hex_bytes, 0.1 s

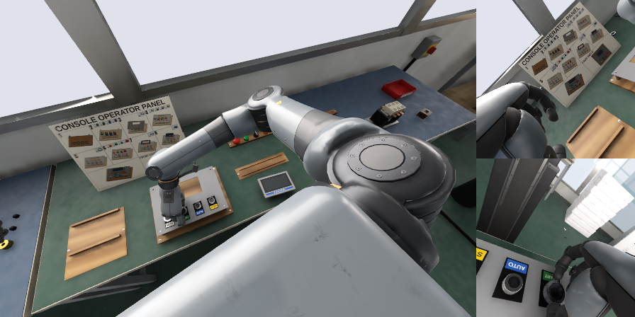R -210 656 182, 0 100 -2, 3 -2 -100, 18, tips 17 22 107, 26 70 109, 6 44 74, -13 40 66. L -530 424 29, 0 100 0, 14 0 -99, 19, tips 18 -21 108, 26 -70 109, 6 -44 75, -13 -40 67. Base. Head -33 57. Camera 715, 0 84 54, 100 0 0

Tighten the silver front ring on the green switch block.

806819802810811559CD5800800800800800800800800800800800800800800800800800800CC0800800800800800800800800800800800800800800800800800
